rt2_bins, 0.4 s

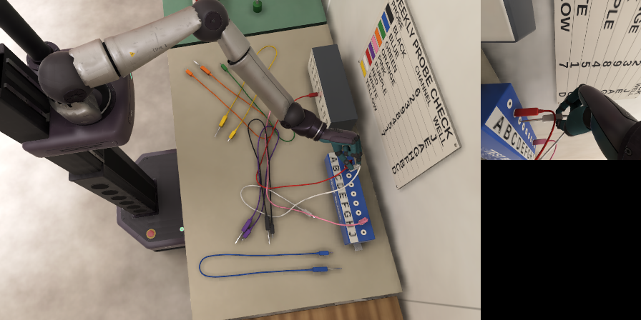R 749 -200 153, 28 -81 -52, 92 8 38, 1, tips 7 35 124, 17 57 126, 7 45 62, -10 43 56, -22 42 51. Base. Camera 422 -490 1168, 0 33 -94, 99 -14 -5

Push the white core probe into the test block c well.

0 129 127 122 129 123 128 254 131 128 128 128 128 128 128 128 128 128 128 128 128 128 128 128 128 128
